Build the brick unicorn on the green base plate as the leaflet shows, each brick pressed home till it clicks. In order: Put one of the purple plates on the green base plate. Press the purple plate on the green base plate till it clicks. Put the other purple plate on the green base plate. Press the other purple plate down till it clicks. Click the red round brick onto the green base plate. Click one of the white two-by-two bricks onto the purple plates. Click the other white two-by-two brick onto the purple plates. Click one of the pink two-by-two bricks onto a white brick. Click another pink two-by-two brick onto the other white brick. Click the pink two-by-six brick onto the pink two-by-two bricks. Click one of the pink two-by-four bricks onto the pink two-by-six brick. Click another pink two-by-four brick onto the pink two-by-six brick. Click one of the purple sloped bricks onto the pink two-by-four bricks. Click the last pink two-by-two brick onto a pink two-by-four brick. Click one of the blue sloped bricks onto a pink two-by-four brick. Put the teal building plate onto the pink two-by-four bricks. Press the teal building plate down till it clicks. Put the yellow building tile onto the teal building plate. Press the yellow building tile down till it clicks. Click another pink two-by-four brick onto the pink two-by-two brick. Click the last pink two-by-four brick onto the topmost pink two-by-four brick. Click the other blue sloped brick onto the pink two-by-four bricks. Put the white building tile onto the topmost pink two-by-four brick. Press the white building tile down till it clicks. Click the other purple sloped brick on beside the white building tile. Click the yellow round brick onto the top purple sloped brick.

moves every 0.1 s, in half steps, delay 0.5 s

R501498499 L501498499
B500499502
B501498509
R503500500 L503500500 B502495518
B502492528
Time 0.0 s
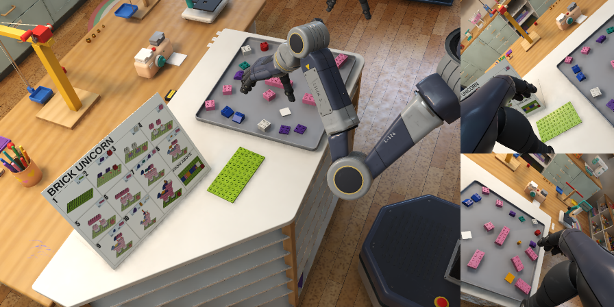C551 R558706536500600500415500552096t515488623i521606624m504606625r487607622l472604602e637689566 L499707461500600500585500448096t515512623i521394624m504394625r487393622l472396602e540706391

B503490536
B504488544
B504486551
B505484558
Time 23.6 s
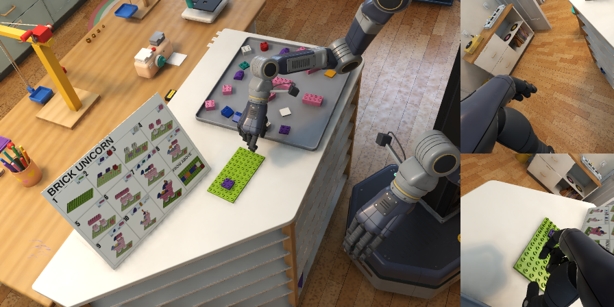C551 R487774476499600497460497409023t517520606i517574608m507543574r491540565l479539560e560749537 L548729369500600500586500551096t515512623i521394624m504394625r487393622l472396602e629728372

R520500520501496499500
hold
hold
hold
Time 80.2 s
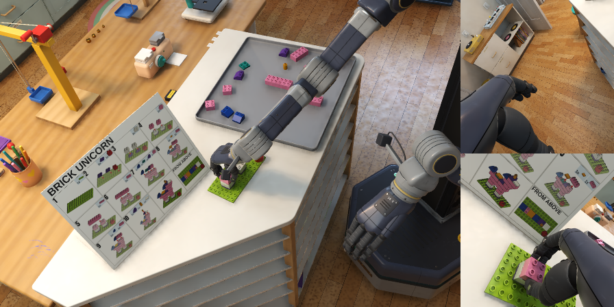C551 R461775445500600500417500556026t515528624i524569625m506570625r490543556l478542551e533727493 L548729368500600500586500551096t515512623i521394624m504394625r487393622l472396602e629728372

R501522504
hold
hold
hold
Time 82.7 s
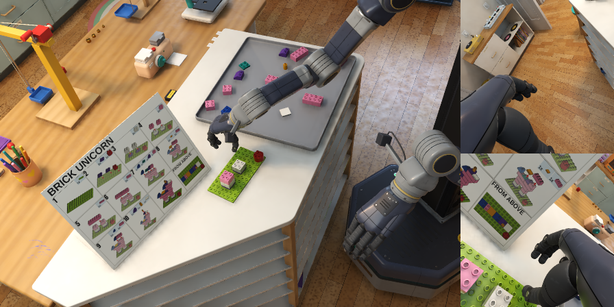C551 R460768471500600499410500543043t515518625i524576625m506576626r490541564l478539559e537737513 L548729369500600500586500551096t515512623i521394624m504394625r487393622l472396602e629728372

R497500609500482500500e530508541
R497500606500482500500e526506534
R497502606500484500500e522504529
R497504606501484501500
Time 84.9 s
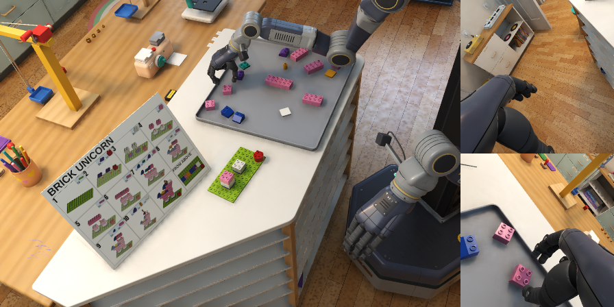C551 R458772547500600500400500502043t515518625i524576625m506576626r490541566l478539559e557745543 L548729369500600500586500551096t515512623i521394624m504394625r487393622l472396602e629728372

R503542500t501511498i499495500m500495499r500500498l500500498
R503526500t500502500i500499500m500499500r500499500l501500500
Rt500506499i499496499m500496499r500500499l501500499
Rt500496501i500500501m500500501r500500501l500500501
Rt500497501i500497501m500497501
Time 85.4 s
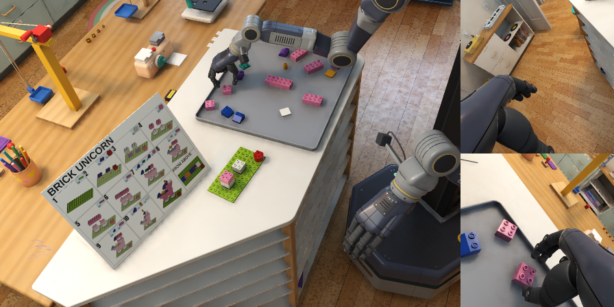C551 R458776547500600500400500502041t515519625i524575625m506575626r490541566l478539559e558746542 L548729369500600500586500551096t515512623i521394624m504394625r487393622l472396602e629728372

Rt500502500i500499500m500499500
Rt501514497i500494498m500494498r500500498l500500498
Rt502522494i499491497m500491496r500500497l501500497
Rt502521494i499489498m500489497r500500497
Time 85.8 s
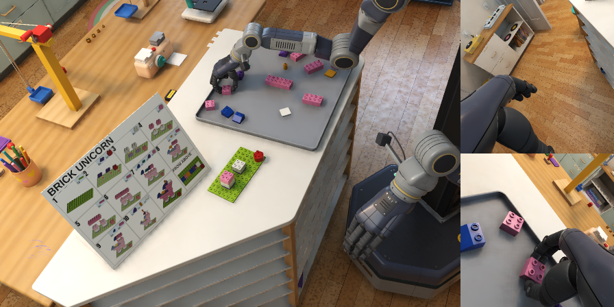C551 R457782547500600500400500502031t515526624i524571625m506571625r490540565l479539559e559747541 L548729369500600500586500551096t515512623i521394624m504394625r487393622l472396602e629728372

Rr500500497l501501497
Rm499490497r500500497
Rt501520494i499490497r500500497l500501498
Rr500500497l500500498
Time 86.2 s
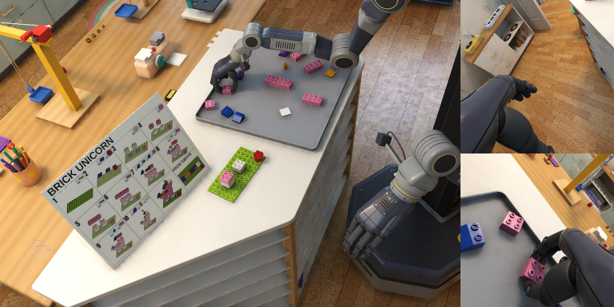C551 R457782547500600500400500502028t515526624i523570625m506569625r490540565l478539559e559747541 L548729369500600500586500551096t515512623i521394624m504394625r487393622l472396602e629728372

R503494500
R503476500t502520494r500501498l500501498
R503454497500502500500e490492513
R504444476500506500500
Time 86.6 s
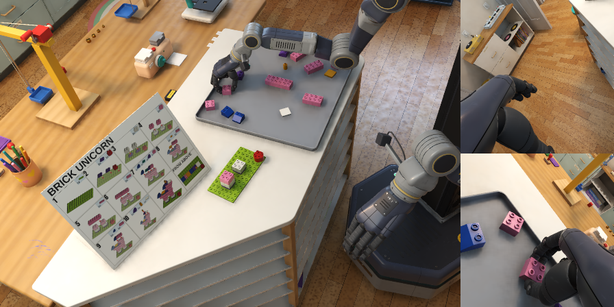C551 R457782547500600500400500502026t515527624i524569625m506568625r490540561l479540555e559747541 L548729369500600500586500551096t515512623i521394624m504394625r487393622l472396602e629728372

R508448449500512500500r500501499l500501499
R513468418500516500500
R516488398500518500500
R517496391500518500500r499501499
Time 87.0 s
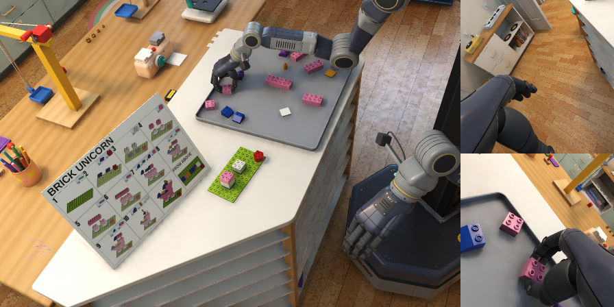C551 R458780547500600500400500502026t515527624i524568625m506568625r490540558l479540553e559747541 L548729369500600500586500551096t515512623i521394624m504394625r487393622l472396602e629728372

R517498391500518500500
R517498391500518500500
R517500391500518500500
R515500392500518500500e469490475
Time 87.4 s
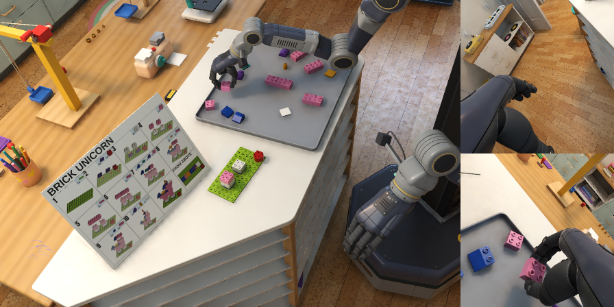C551 R459770537500600500401500511026t515527624i524568625m506568625r490542557l478542551e558747539 L548729369500600500586500551096t515512623i521394624m504394625r487393622l472396602e629728372

R515500392500516500500e460486472
R515496392500518500500e457482464
R517496391499518499500
R517496391499518499500
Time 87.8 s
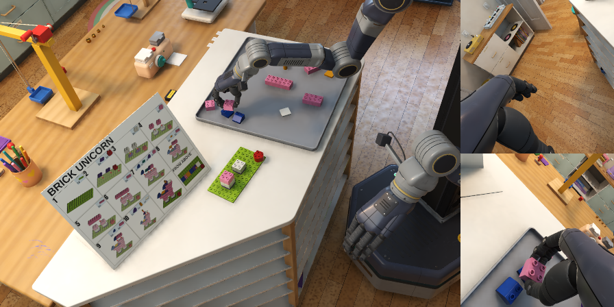C551 R462770512500600500403500524026t515527624i524568625m506568625r490542556l478542551e557748531 L548729369500600500586500552096t515512623i521394624m504394625r487393622l472396602e629728372

R515496395500518500500
R516496406499516501500
R514500422499512501500
R509512450500508500500
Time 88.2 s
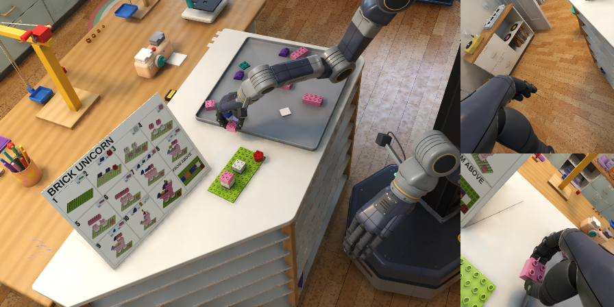C551 R466770489499600500407499537026t515527624i524568625m506568625r490542556l478542551e549746525 L548729369500600500586500551096t515512623i521394624m504394625r487393622l472396602e629728372

R503522477
R500518494
R501506501
hold
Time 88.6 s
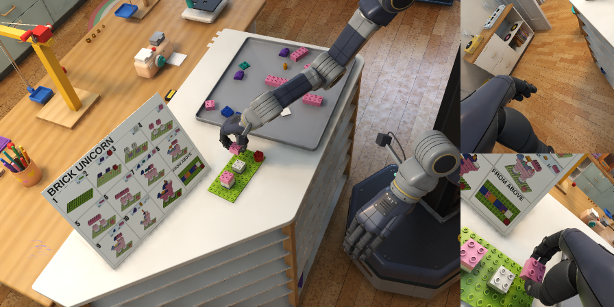C551 R469769466499600500413499549026t515527624i524568625m506568625r490542556l478542551e541740512 L548729368500600500586500552096t515512623i521394624m504394625r487393622l472396602e629728372

hold
hold
hold
hold
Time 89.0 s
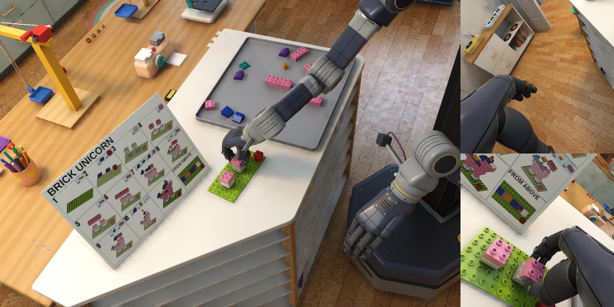C551 R470773458499600501415499552026t515527624i524568625m506568625r490542556l478542551e539738506 L548729368500600500586500551096t515512623i521394624m504394625r487393622l472396602e629728372

R501498504
hold
hold
R500500503500502500500
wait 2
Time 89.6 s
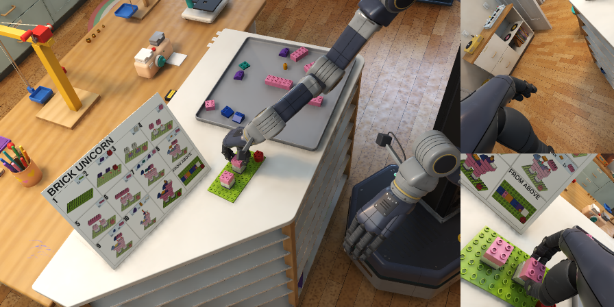C551 R470773458499600500415499552026t515527624i524568625m506568625r490542556l478542551e539738506 L548729368500600500586500551096t515512623i521394624m504394625r487393622l472396602e629728372

R500500500
R500502500
R500504500
R501506501
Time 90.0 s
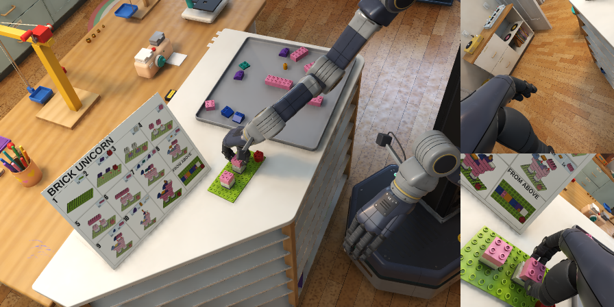C551 R470773459500600500415499553026t515527624i524568625m506568625r490542556l478542551e540738507 L548729368500600500586500551096t515512623i521394624m504394625r487393622l472396602e629728372

R501508501
hold
hold
hold
hold
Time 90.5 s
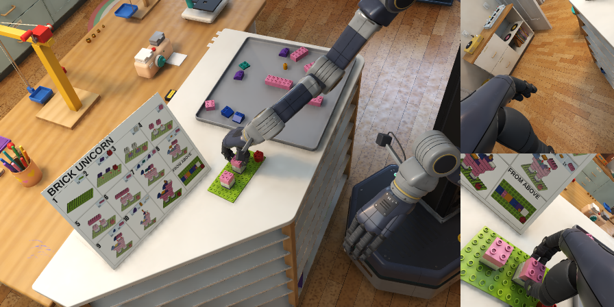C551 R469774459500600500415499553026t515527624i524568625m506568625r490542556l478542551e539738506 L548729368500600500586500551096t515512623i521394624m504394625r487393622l472396602e629728372

R501506501t503524492i498489497m500489495
R501510501t504528489i498486496m500486494
R503512503t504529489
R503518503
R501522501
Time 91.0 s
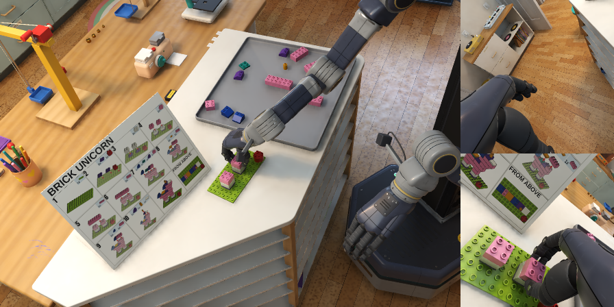C551 R469775458499600500415499553026t515527624i524568625m506568625r490542556l478542551e540738506 L548729368500600500586500551096t515512623i521394624m504394625r487393622l472396602e629728372

R501520501
hold
R503520503500502497500
hold
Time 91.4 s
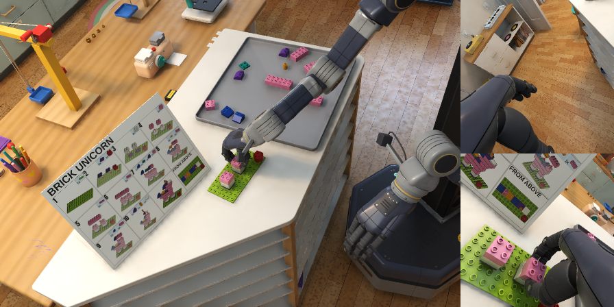C551 R469775458499600500415499553025t515528624i523568625m506568624r490542556l478542551e540739506 L548729369500600500586500551096t515512623i521394624m504394625r487393622l472396602e629728372

hold
R503510503t502523493i499490498m499490497
R503500503t501508498i500497499m500496499
R503500503t500499500i500501500m500501500
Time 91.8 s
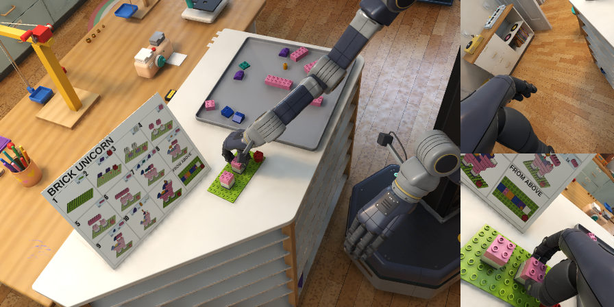C551 R469776458498600500415499553025t515528624i523568625m506568624r490542556l478542551e540739506 L548729369500600500586500552096t515512623i521394624m504394625r487393622l472396602e629728372

R503500503t500498500i500502500m500502500
Rt500497500i500503500m500503500
Rt500497500i500503500
hold
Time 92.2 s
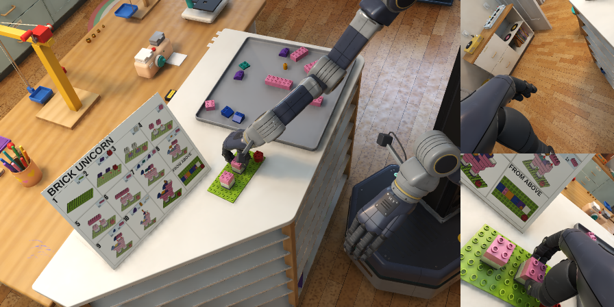C551 R469776458499600500415499553026t515528624i523568625m506568624r490542556l478542551e540739506 L548729368500600500586500551096t515512623i521394624m504394625r487393622l472396602e629728372

R500494500t500495500i500503500m500503500r500500503l501498502
R500476500t500495500r500499504l500499503e487492502
R503458506500496500500r501497504l501498505e486492506
R510458530501484499500r500499505l500499504
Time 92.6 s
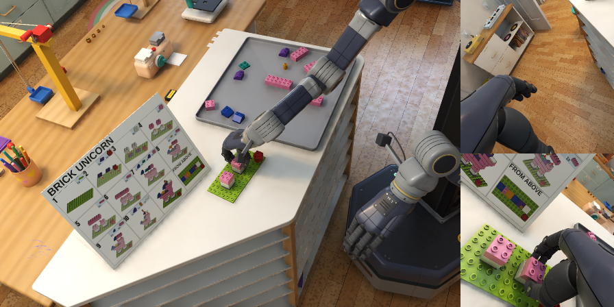C551 R469776459500600500415500553031t515525624i523571625m506571625r490542556l478542551e540739506 L548729368500600500586500551096t515512623i521394624m504394625r487393622l472396602e629728372

R519470555501472499500r500499505
R529490579504460499500t500499501m500501501r500501503l500500502
R535504593506452497500r500500502
R540508597506450497500r500500502l500500502
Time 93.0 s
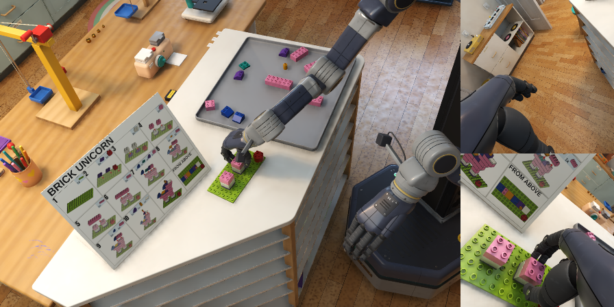C551 R470774458500600500415500553039t515520624i523575625m506574625r490542559l478541553e539738506 L548729368500600500586500551096t515512623i521394624m504394625r487393622l472396602e629728372

R538504596504450499500
R538502596506450500500l501500501
R538502596506450500500
R540500597507450501500
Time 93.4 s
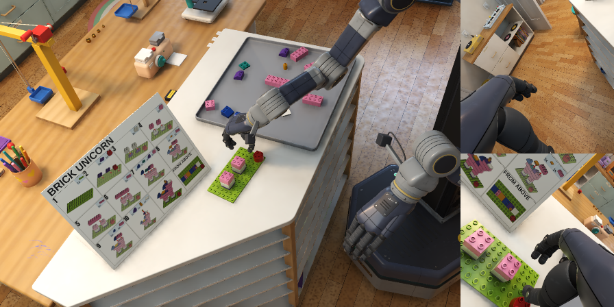C551 R473768469500600502407500536042t515518624i523575625m506575625r490540564l478540557e545743517 L548729368500600500586500551096t515512623i521394624m504394625r487393622l472396602e629728372

R538500598506450503500
R538500598506450503500
R540502597507450501500
R540502597507448501500
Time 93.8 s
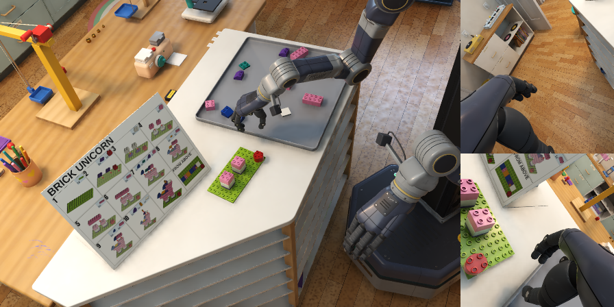C551 R481769490500600506400500499043t515517625i523575625m506576626r490540566l478540559e566752527 L548729369500600500586500551096t515512623i521394624m504394625r487393622l472396602e629728372

R538504598504448501500
R538504598504450501500
R537504594504452504500
R534506583503456503500e482494541
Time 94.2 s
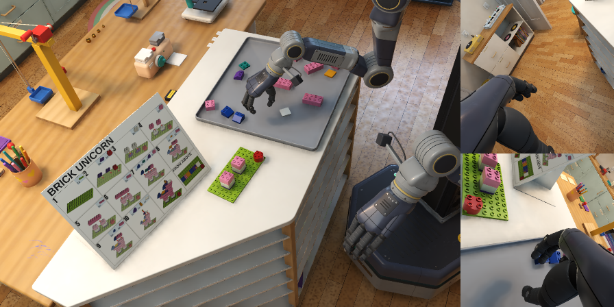C551 R488769509496600508406499467043t515517625i523575625m506576626r490540566l479540559e582755524 L548729369500600500586500551096t515512623i521394624m504394625r487393622l472396602e629728372

R529508573504462501500
R522506558503472500500
R518504539501480501500
R510502521501488501500
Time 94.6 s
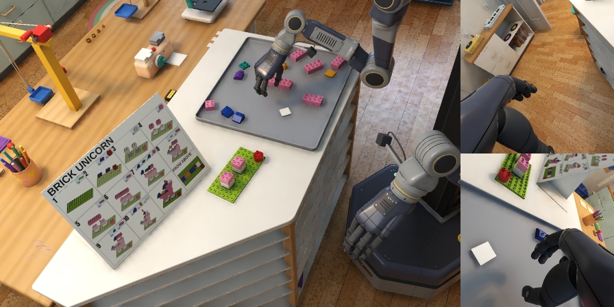C551 R496769530491599510425499434043t515517625i523575625m506576626r490540566l479540559e582754525 L548729368500600500586500551096t515512623i521394624m504394625r487393622l472396602e629728372

hold
hold
hold
hold
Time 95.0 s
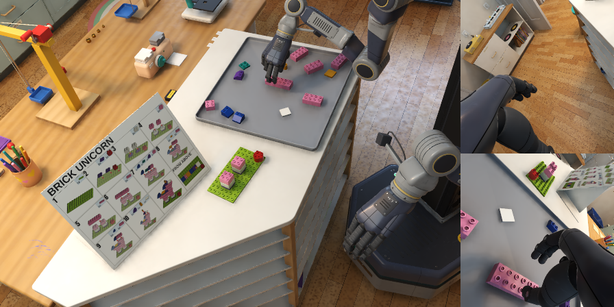C551 R503771548485599508450500413043t515517625i523575625m506576626r490540566l479540559e578753533 L548729369500600500586500551096t515512623i521394624m504394625r487393622l472396602e629728372

hold
R501520501
R500540500t500504500i500497501m500496500
R501548499t501505499i500499500m500498499
